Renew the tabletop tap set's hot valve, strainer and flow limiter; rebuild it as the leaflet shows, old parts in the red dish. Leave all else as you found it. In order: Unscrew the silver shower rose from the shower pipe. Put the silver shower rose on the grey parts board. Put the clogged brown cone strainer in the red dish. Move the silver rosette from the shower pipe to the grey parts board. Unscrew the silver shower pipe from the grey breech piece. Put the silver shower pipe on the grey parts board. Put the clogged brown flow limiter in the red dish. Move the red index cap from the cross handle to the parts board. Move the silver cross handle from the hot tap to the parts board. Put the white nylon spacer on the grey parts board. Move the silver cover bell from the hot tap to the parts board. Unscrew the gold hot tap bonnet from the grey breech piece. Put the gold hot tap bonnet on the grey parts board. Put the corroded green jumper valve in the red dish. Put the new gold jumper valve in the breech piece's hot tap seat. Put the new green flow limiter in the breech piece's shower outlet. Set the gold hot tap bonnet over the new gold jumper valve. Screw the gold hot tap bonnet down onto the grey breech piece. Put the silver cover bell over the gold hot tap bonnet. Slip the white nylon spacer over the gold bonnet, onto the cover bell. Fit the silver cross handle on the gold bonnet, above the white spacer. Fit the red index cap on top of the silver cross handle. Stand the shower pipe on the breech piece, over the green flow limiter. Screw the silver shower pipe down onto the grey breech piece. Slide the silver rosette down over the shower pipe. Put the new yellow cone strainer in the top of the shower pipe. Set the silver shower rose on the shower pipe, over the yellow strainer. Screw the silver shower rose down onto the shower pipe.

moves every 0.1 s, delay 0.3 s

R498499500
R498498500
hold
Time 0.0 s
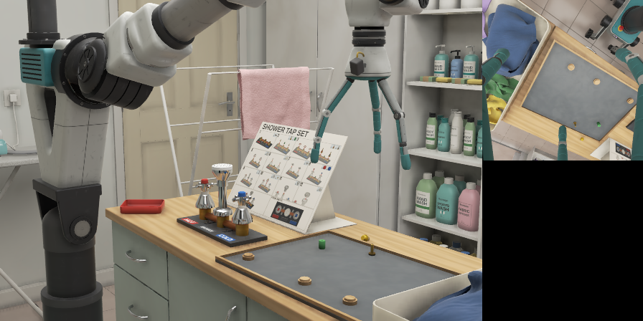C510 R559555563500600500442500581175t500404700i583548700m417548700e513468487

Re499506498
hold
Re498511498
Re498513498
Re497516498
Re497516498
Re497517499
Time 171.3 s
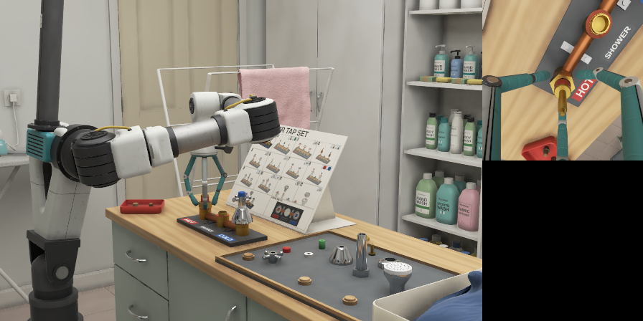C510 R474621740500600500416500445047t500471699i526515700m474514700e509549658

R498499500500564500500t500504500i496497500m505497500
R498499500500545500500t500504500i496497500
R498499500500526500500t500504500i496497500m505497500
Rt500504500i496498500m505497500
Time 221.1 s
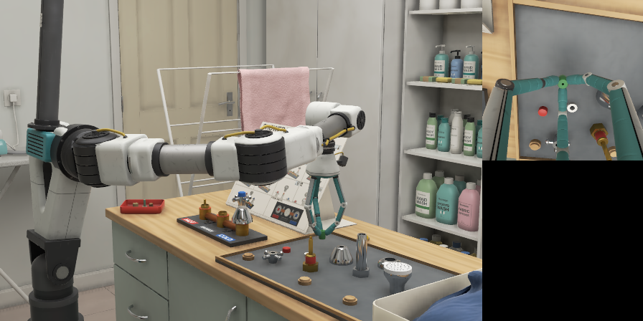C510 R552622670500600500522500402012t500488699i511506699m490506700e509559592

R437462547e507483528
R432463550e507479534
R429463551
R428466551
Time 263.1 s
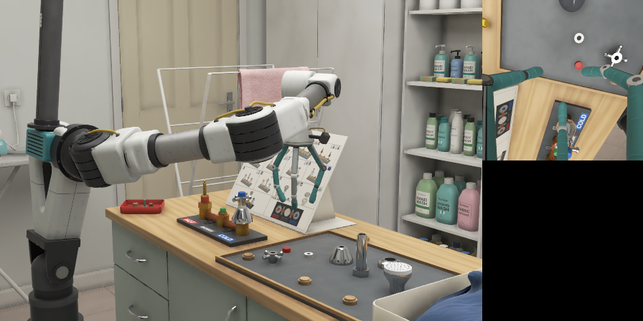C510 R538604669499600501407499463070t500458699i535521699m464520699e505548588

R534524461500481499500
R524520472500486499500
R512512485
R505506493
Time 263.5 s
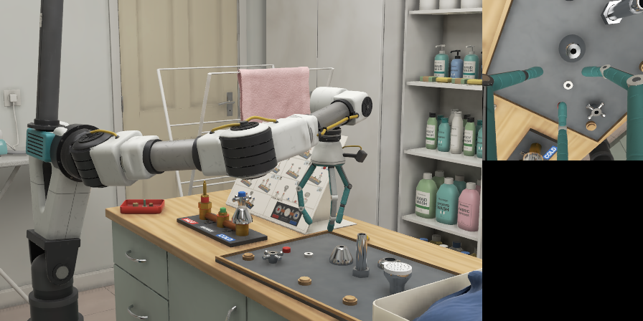C510 R554613651499600500422499438070t500458699i535521699m464520699e502554580

hold
hold
hold
hold
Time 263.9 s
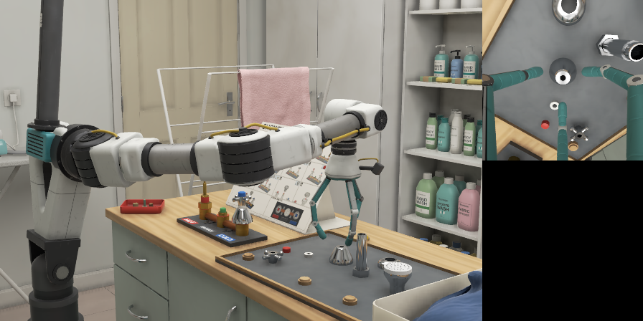C510 R560618644499600500430500429070t500458699i535521699m464520699e501556578

hold
hold
R498497501
hold
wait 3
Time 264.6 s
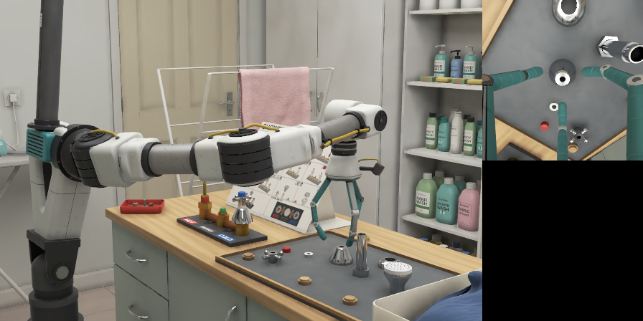C510 R561619644500600500430500429070t500458699i535521699m464520699e501556577

R499503500
R499510500e500501499
R499520500e500503499
R499528500
R498529500
R498525500t500502500i498499500m502499500
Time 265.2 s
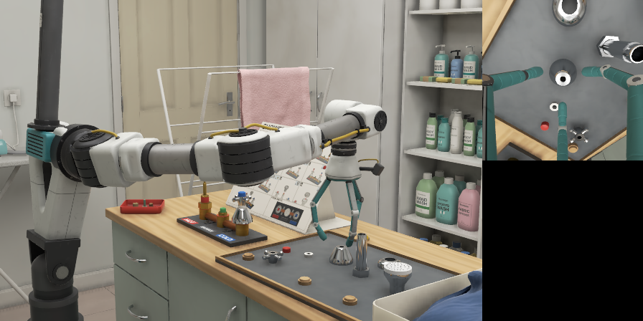C510 R561619644500600500430500429070t500458699i535521699m464520699e501556578

R498517500t500505500i496497500m504498500
R499511500
Rt500505500i496497500m504498500
Rt500504500i496498500m504498500
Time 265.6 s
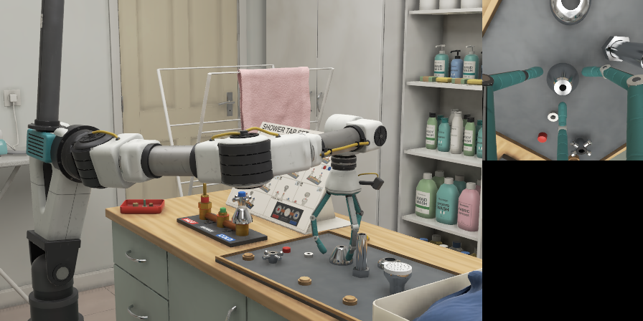C510 R561627644499600500430500429070t500458699i535521699m464520699e501558577

Rt500504500i496498500
Rt500504500i496498500m504498500
Rt500504500i496498500m504498500
Rt500501500i499499500m501500500
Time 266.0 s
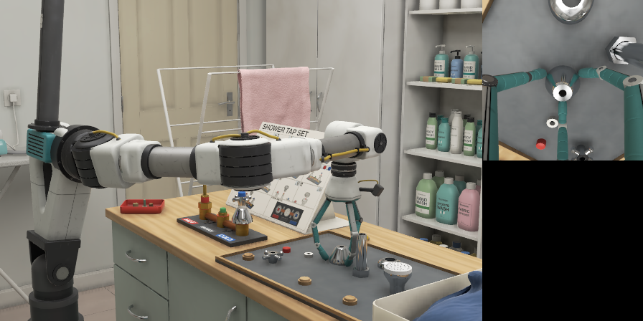C510 R561631644500600500430500429058t500465699i531517699m469518699e501559577

Rt500504499i493496499m506497499
Rt500509498i488493497m511493497
R498498500t500511497i485491496m514491496
R498495501i486492496
R498490500m513492497
R498481501t500510498
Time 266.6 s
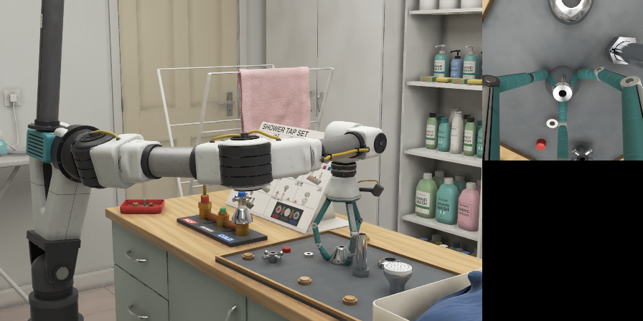C510 R561631644500600500430500429051t500468699i527516699m472516699e501559577

R498473501500499499500
R494466505499498500500
R489463511499496500500
R478462523499493500500
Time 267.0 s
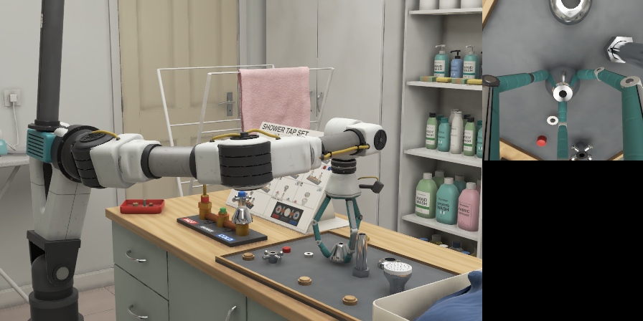C510 R561628644500600500430500429050t500469699i527516699m472516699e501558577

R467462534500489500500
R457462546500485500500e506485516
R449462554500482500500e508482520
R445462559500480500500
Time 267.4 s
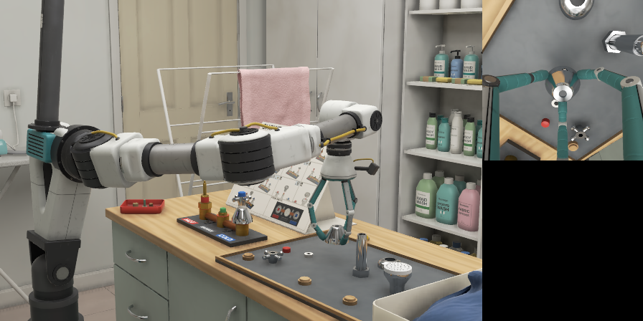C510 R557618648500600500434500425050t500469699i527516699m472516699e502556578

R443463561500480500500
R442466561500480501500
R442470561500480501500
R442479561500480501500e511482542
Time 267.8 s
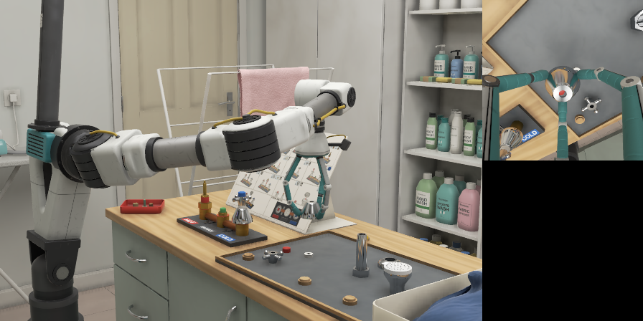C510 R545608662501600500447500415050t500469699i527516699m472516699e504550584

R442488561500480500500i487491496m514493496e510483545
R442495561500480500500e509485547
R442498561500480500500
R442498561500480501500
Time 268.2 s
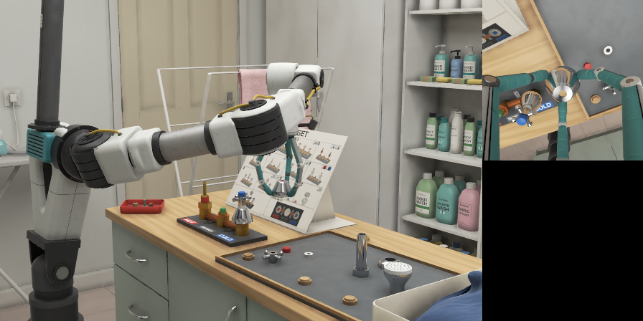C510 R528598681500600500466500406050t500469699i527516699m472516699e508544597

R443499561501480501500
R442499561501479501500
R442499561501479500500e498492562
R442498561501480500500e493489565
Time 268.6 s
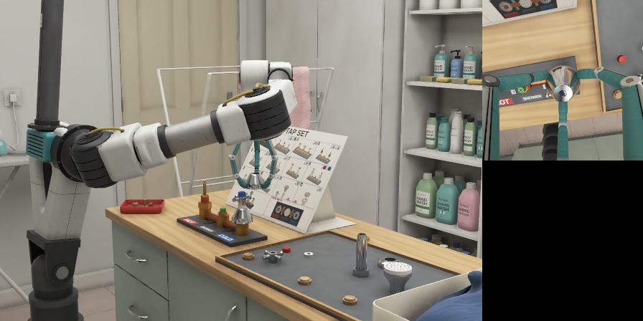C510 R508597703501600499490499401050t500469699i528515699m473517699e511539614

R443498560500480500500
R447499556500482500500
R452499550500483500500i485492496m513492497
R463501539501487500500
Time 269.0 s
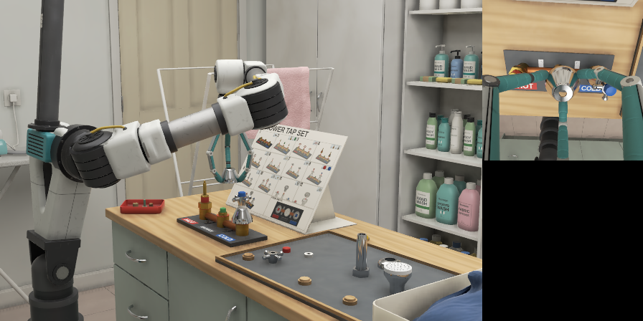C510 R491597722500600500512500401050t500469699i528515699m473517699e511536634

R473501527501491501500
R484501515
hold
R496499502501499500500
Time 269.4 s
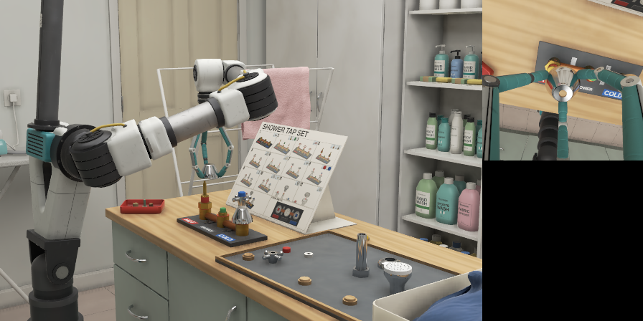C510 R478597736501600499528499404050t500469699i527516699m472516699e507534654

hold
hold
hold
hold
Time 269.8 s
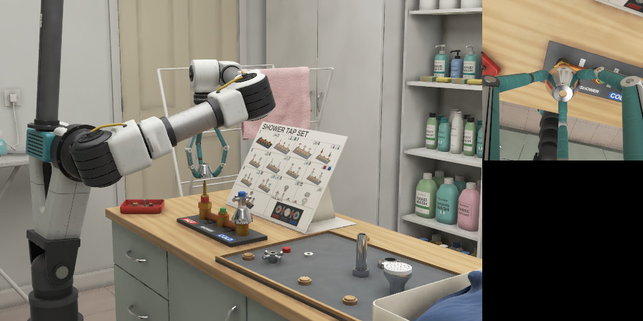C510 R474598740500600500532500405050t500469699i527516699m472516699e506534658

hold
R499499500
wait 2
R498505500
R498512500
R498521500
R498526501
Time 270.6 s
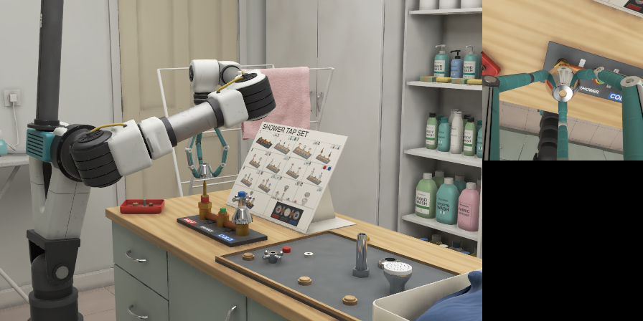C510 R474598740500600500532500405050t500469699i527516699m472516699e506534657

R498527501
R498525501
R498521500
R498517499
